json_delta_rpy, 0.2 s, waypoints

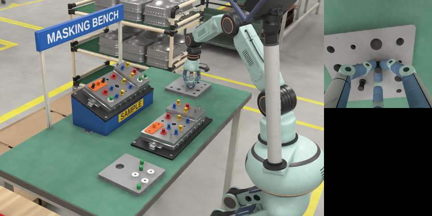R 476 -255 36, 0 1 -100, 60 80 0, 10, tips 0 -13 147, 12 6 147, -12 7 147. Base. Camera -379 1573 949, 43 -77 -46, -86 -51 4

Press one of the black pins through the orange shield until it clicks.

{"arm": {"position": {"x": 0.0, "y": 0.0, "z": 1.0}, "grip": 0.00, "thumb": {"thumb_x": 0.0, "thumb_y": 1.0, "thumb_z": -1.0}, "index": {"index_x": -3.0, "index_y": -1.0, "index_z": -2.0}, "middle": {"middle_x": 3.0, "middle_y": -2.0, "middle_z": -2.0}}, "base": {"forward": -0.1, "left": 0.2, "turn_left": 0.0}}
